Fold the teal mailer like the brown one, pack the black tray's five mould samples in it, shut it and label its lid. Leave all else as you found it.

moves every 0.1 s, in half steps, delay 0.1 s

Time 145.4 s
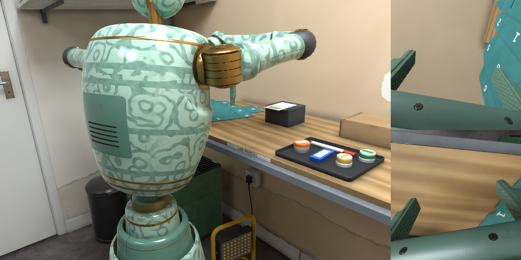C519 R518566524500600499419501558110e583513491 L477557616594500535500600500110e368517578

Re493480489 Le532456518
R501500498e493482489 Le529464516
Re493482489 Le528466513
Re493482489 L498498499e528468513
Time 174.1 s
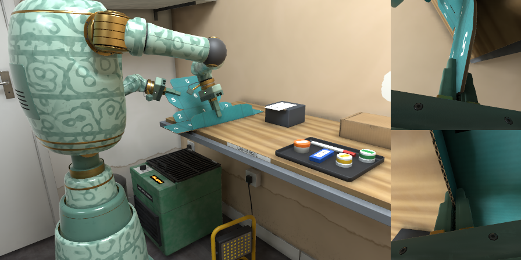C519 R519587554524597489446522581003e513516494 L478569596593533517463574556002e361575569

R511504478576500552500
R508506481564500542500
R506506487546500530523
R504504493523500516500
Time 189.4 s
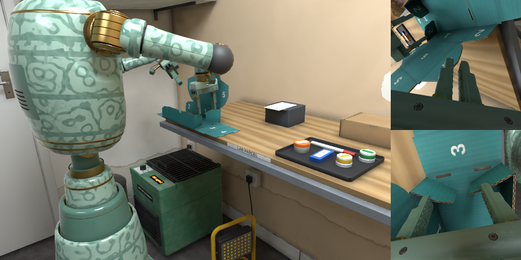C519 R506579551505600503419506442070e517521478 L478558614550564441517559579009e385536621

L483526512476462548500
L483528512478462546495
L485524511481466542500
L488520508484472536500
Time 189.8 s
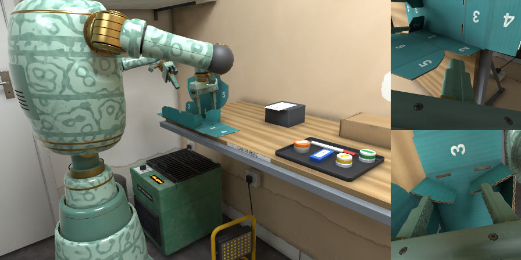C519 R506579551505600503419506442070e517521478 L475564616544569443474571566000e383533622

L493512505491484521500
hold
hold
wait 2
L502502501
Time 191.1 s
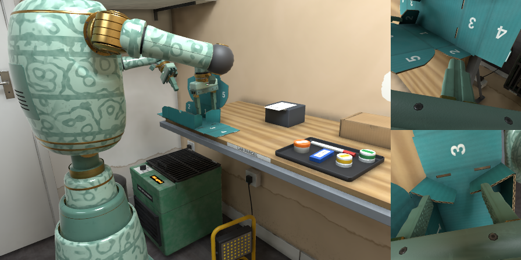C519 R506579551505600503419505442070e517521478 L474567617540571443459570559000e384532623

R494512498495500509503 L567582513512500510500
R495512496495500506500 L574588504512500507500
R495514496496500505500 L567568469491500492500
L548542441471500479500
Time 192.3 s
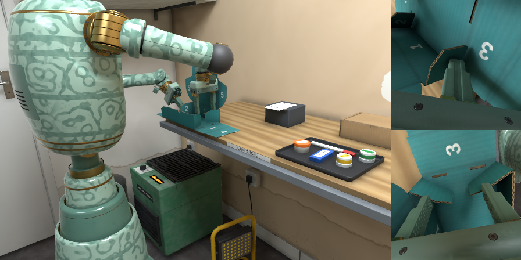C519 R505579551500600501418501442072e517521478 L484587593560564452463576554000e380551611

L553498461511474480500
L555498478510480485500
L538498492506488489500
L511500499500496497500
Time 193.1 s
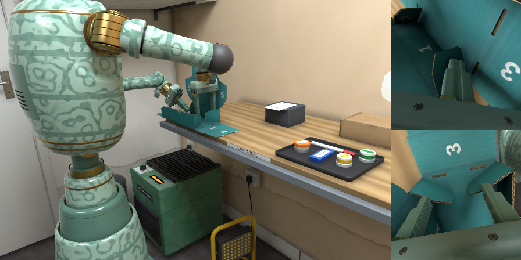C519 R505579551500600501418501442072e517521478 L485587591564562455464576553000e379553609

L380492549488526518500
L375490539489520514500
L388492527491516511500
L411494520494512508500
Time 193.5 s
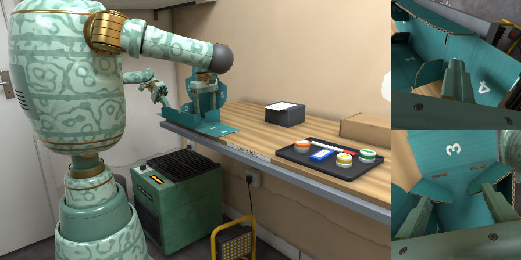C519 R505579551500600501418501442072e517521478 L461585600549564441463577553000e366546617

L449496512496508505500
hold
L497500500
hold
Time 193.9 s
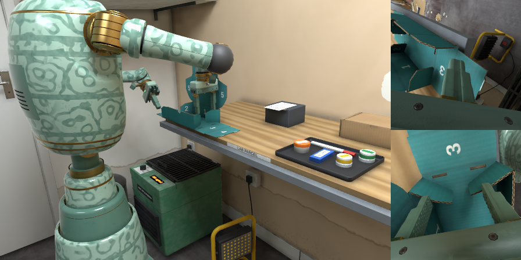C519 R505579551500600501418501442072e517521478 L451585602544564437464577553000e357543619

L498500499
L482502480
L465504458
L480508437
L512510425
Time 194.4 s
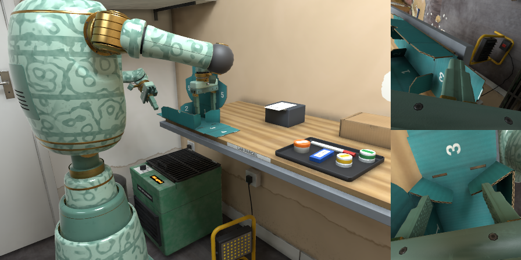C519 R505579551500600501418501442072e517521478 L447585596544564437463576553000e352543618

L539512439
L551510469
L556506504
L557502528
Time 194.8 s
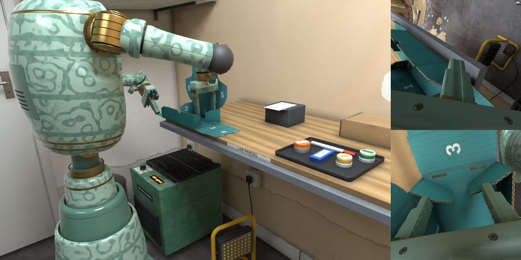C519 R505579551500600501418501442072e517521478 L453587586544564437464577553000e358547616

L561500527
L566500510
L564500485
L558500467
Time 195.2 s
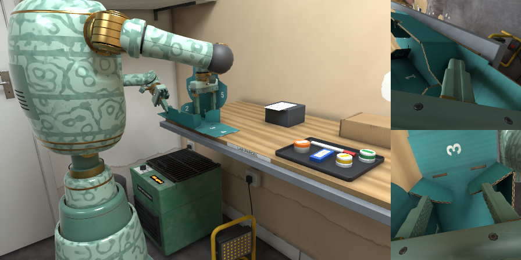C519 R505579551500600501418501443072e517521478 L468588589543564437464577553000e374548615

L546500450
L533498441
L513498443
L498500452
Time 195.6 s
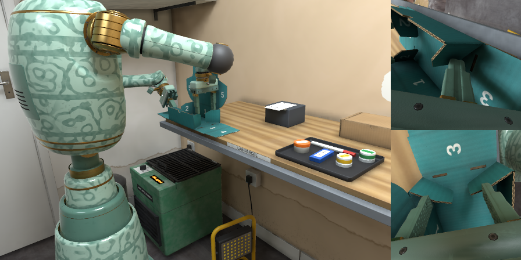C519 R505579551500600501418501443072e517521478 L476587579544564437464577553000e380550612

L496500471
L498500493
L501502527500500500500
L499502561
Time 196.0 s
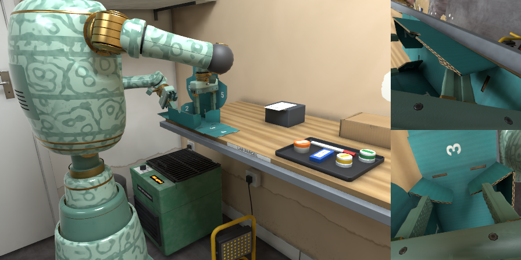C519 R505579551500600501418501442072e517521478 L475587574544564437464577553000e379551611

L479500589
L458496602
L444494609
L446492611
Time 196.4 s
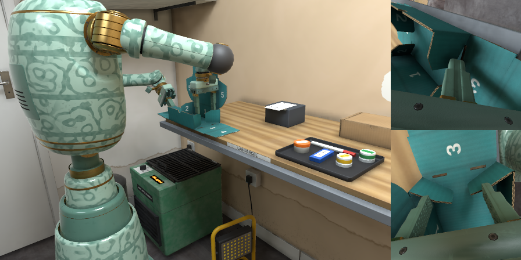C519 R505579551500600501418501442072e517521478 L471587590544564437463577553000e375547615

L448502610
L451514604
L458520589
L469522570
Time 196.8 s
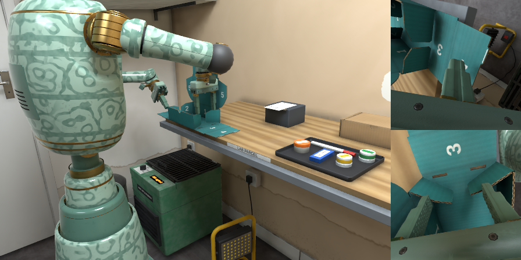C519 R505579551500600501418501442072e517521478 L459587614544564437464577553000e369542620

L483516540
hold
L502502501
hold
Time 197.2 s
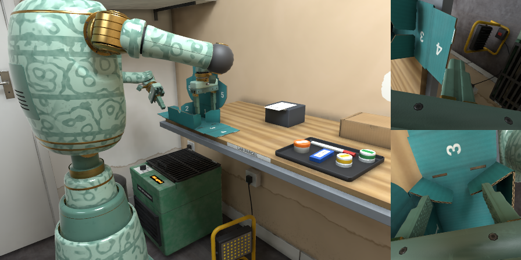C519 R505579551500600501418501442072e517521478 L455590623544564437464577553000e370541620

hold
L507534498
L515566494500502500500
L530560470
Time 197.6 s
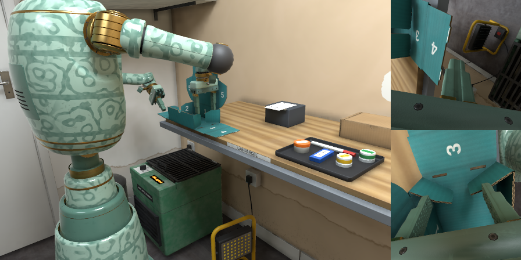C519 R505579551500600501418501442072e517521478 L455595623544564437464577553000e371542620

L541532451
L535496451502500501500
L525462466500500500500
L515442479495500496500
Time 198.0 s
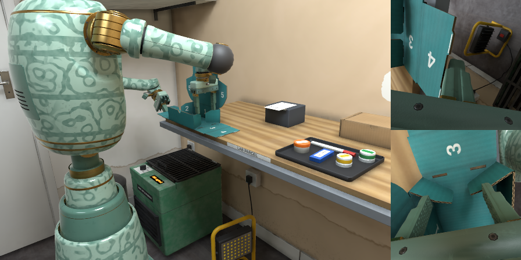C519 R505579551500600501418501442072e517521478 L462599615543564437464576553000e377546615

L514436480489500494523
L520438472486500491500
L526444465486500491540
L534460453488502493527
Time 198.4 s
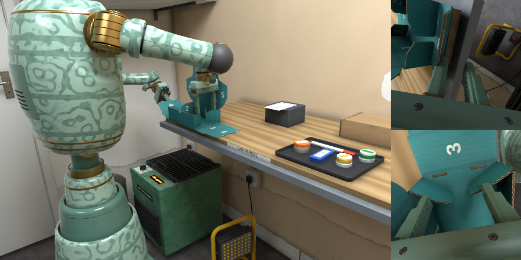C519 R505579551501600500418501443073e517520478 L465586611547558433467581548037e374544618

L540474442493502496516
L538480444496500499500
L536482447498500499500
L536484447
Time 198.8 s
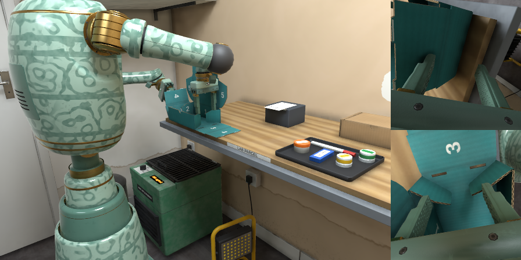C519 R505579551501600500418501443072e517521478 L474580598548553430470585544058e379546616

L536486447502500501500
L534488453509500505500
L529492459517500511505
L521498468530500520500
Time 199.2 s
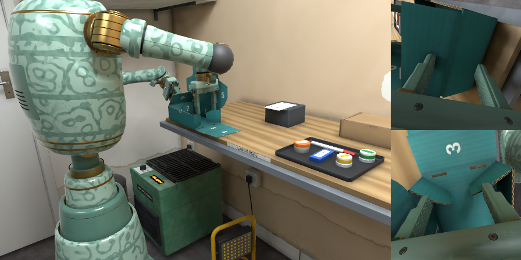C519 R505579551501600500418501443073e517520478 L480578589546558433468582548058e382546615

L512510482541502529500
L506514492549502532500
L503518500550500533492
L502518504551498529500
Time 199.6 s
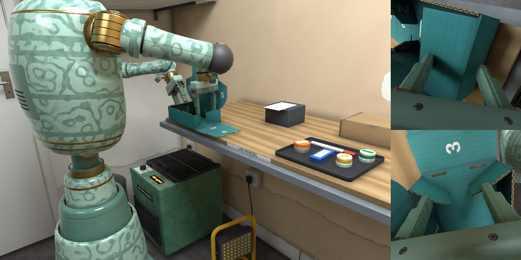C519 R505579551501600500418501443072e517521478 L482579585532582453454557568063e391538617

L501520508553496523486
L501520511554496519500
L503524513557498516496
L503530515557498513500
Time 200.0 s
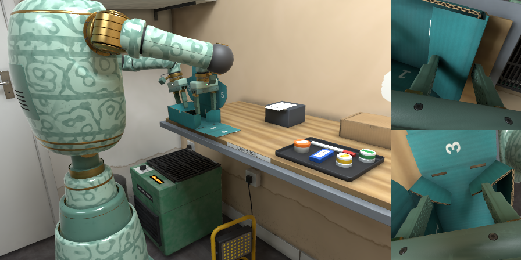C519 R505579551500600500418501443072e517521478 L482583586518598488445520581044e403530616

L502532517556500510500
L500528516549502507500
L500522513537500502496
L501512514515500491500
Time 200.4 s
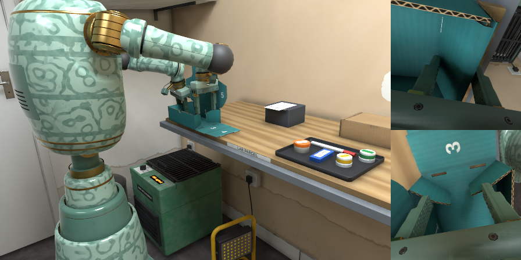C519 R505579551500600500418501443072e517521478 L482589589512596525445485582040e412527609

L503502518498502477480
L512498526502502460500
L522496523515502447500
L528494520522502445500
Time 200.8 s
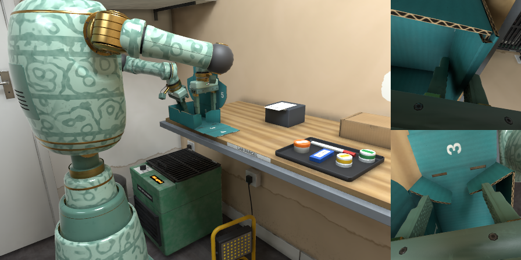C519 R505579551500600500418500443072e517521478 L484589592532590529443494582020e407529613

L524496517521502452500
L515510510513502472500
L505524504
L502520501501500498500
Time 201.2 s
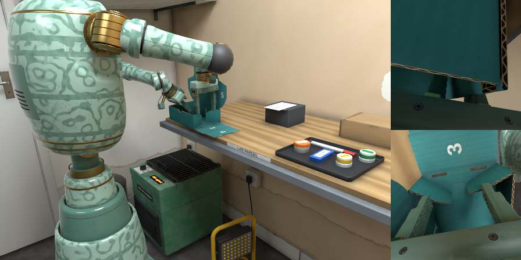C519 R505579551500600501418500443072e517521479 L488589595555574538444500583020e400535614

hold
hold
L499514502
L500516503501500498480
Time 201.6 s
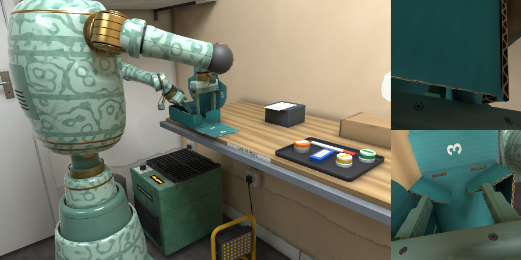C519 R505579551500600501418500443072e517521479 L488590595555575537444500583020e400535614

hold
hold
hold
L502516501504498501524
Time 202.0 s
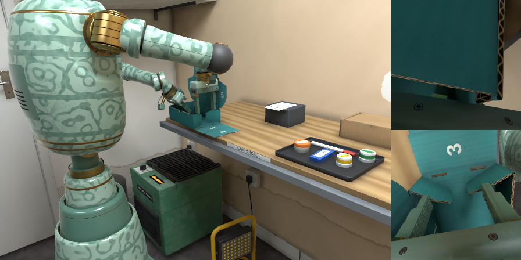C519 R505579551500600500418500443072e517521479 L488590595556575536444501583009e399535614

L502516501
hold
hold
L502512501504498498500
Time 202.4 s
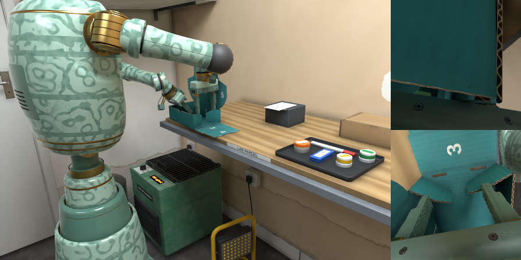C519 R505579551500600500418500443072e517521479 L488590595555575537444500583034e400535614

L499514507516498506500
L497514510525500513500e522504482
L498514509521500509500e520502485
L500512503509498502500
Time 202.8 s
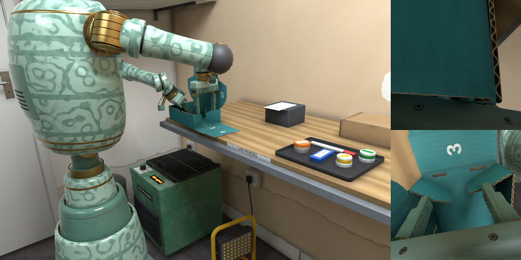C519 R505579551500600500418500443072e517521479 L487590596550574545445487583034e403535612

L503502500497498495500
L505490497490498490500
L507482495487498487500
L505482494486498489500
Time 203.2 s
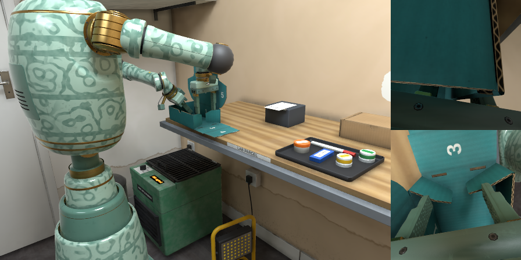C519 R505579551500600500418500443072e517521478 L488589596552575542444493583034e402535613

L503488497491500492500
hold
hold
hold
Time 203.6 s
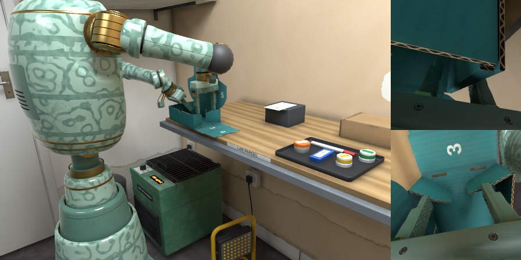C519 R505579551500600500418500443072e517520478 L488587595555574538444500583034e400534615

L504506501500500500491
L506512499500502500466
hold
hold
hold
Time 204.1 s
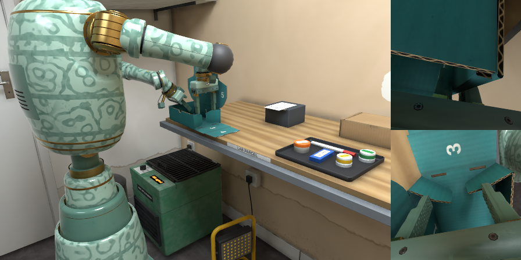C519 R505579551500600500418500443072e517520478 L489588595556574537445500584009e400535615

R500510497499500502491
R501486493499502504500
R504462485499508507491
R517460470503524515500
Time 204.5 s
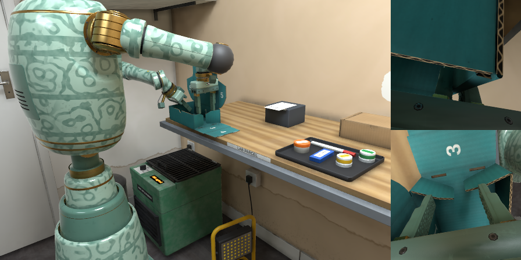C519 R505578550499600500418499443063e517520478 L489588595556574537445500584009e400535615

R522478454506542528492
R528492443506552533500
R533496441508554535491
R533498441508554535500 L500506500
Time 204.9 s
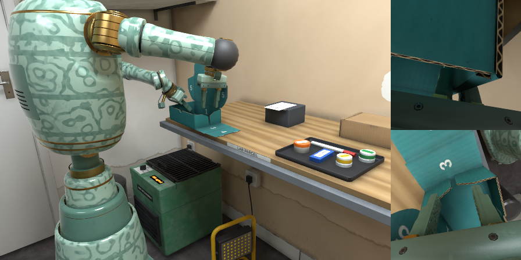C519 R509573542483598505407486466046e519517466 L489588595556574537445500583009e400535614

R531502443506554533491
R531512443508558535500
R531524443508560538489
R533538441508564540500
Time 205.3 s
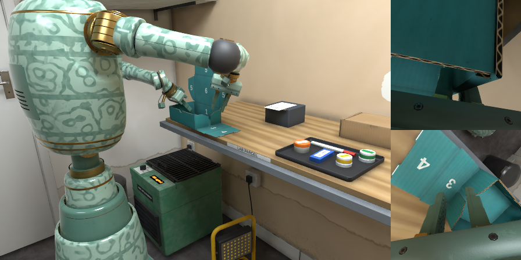C519 R517574528462589524409459508017e516517443 L489588595556574537445500583009e400535614

R533548444508568540491
R533556444508568540500
R534554445508566540494
R531546453508556535500
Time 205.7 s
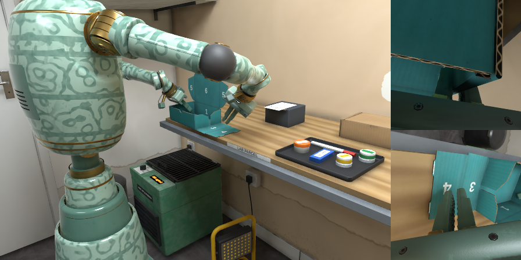C519 R525584516454574550439433543000e510520431 L489588595556574537445500583009e400535614

R526534465505544525500
R512518482503524513500
R504506493501508506500
R500500500
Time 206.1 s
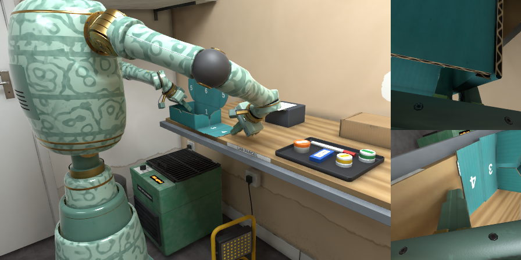C519 R529590510458565564464424554000e508521428 L489588595556574537445500583009e400535614

R500500503500500500500
hold
hold
L499506502494500498500
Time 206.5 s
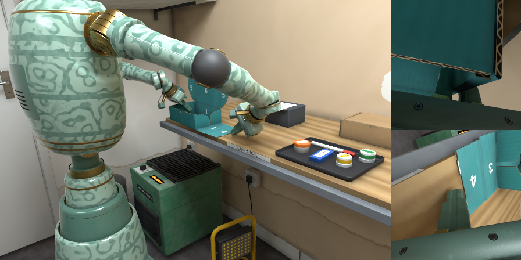C519 R529590510458564564465423554000e508522428 L489588595556574537445500583009e400535614

L497506503489500494500
L497506503485500493500
R497500503 L497506503485500493500
R487500523 L497506503487500494500
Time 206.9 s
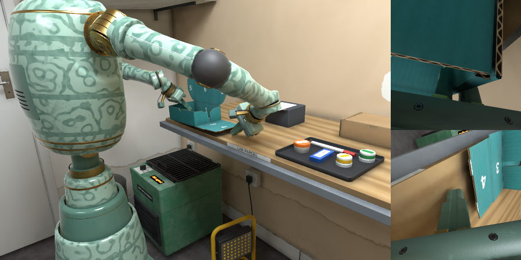C519 R529590510458564564465423554000e508521428 L489588595560573532445509583009e397535616

R477502543502500501500 L497506503491500495500
R474502554
R477502551502500501500 L499506502499500502500
R485500531 L498506499505500507500
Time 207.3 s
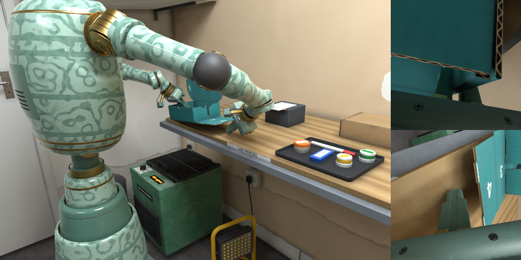C519 R524591520457563565465423553000e509524431 L489588596563573528446515583009e394535617

R493498512502500501500 L500506497511500509500e522494492
R494486511506500502500 L500506497512500510500
R488476518509500505528 L501506498512500510500
R480466530512500507500 L501506498509500508500
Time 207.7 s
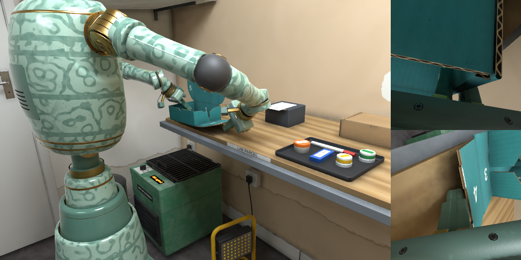C519 R522588523456560567467420550012e509525432 L489588595558574534445504584009e398534616

R475462539512500507539 L501506498508500506500
R472468547511500506500
R467476553506500505509
R464482556e509502523
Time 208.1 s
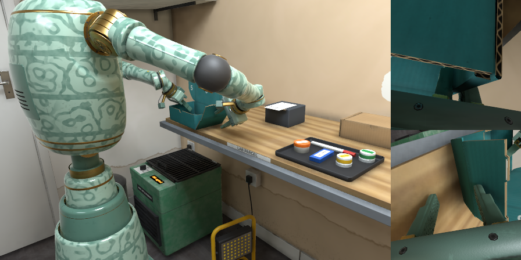C519 R516581532453553571471415544060e510526434 L489588595556574537445500584009e400534615

R466484555
R466486555498500499500
R467488553497500497500
R469490547488500493500
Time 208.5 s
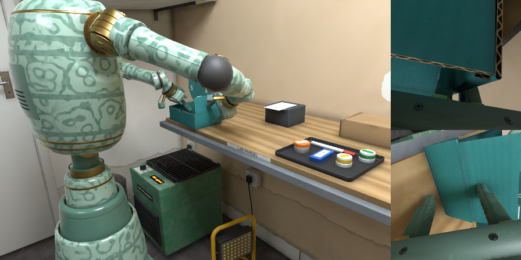C519 R509578544454554570471416545060e512526439 L489588595557574537445500584009e399534615

R475494539480500486503
R482502529468500479500
R490510515456500472497
R496512507451500468500
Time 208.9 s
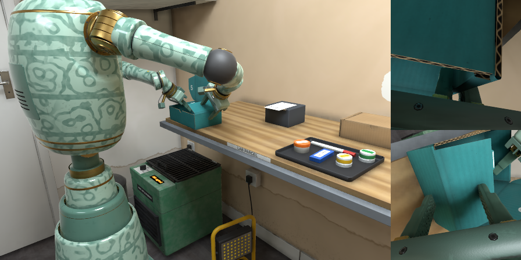C519 R505578549461570560462429559062e515523445 L489588595557574537445499584009e400534615

R503516503451500468494
R506518499454502465500e519462575
R508518499458504460494
R510518498461504455500
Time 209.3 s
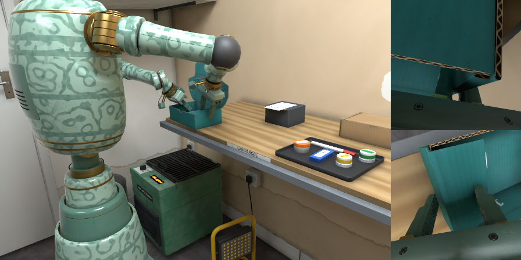C519 R505581550481593532449463577048e519515459 L489588595557573538445500584009e400534615

R513522497464504455496
R514528496467502455500
R515530494468500453500
R514528493475500458500
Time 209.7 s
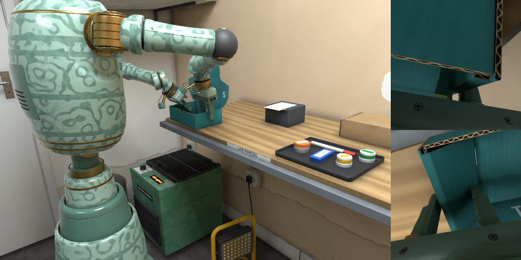C519 R507587549518598506444506583044e519510480 L489588595557573538445500583009e400534615

R512520495484500469494
R513508497506500484500
R516498500524498493482
R523494503538496482500
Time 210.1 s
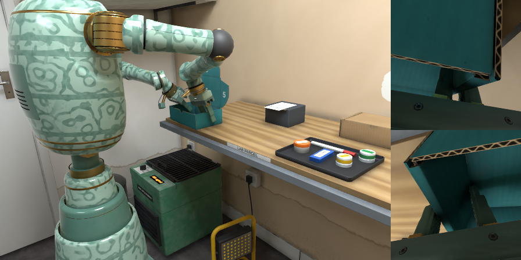C519 R510589548532594508446512583022e519511481 L489588595557573538445500583009e400534614

R528492513543496463500
R527494517540496458500 L497506497
R523498516535498464500
R512510507522498479500
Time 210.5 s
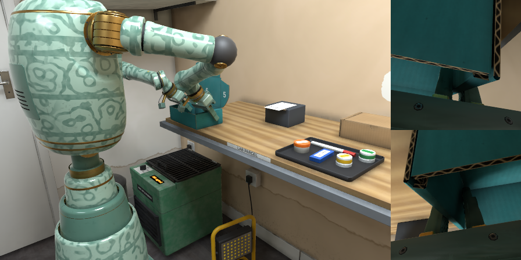C519 R515588551551580531445502584020e519515475 L489588595557573538445500583009e400534615

R503520503
R500516500
R500512500498500499500
hold
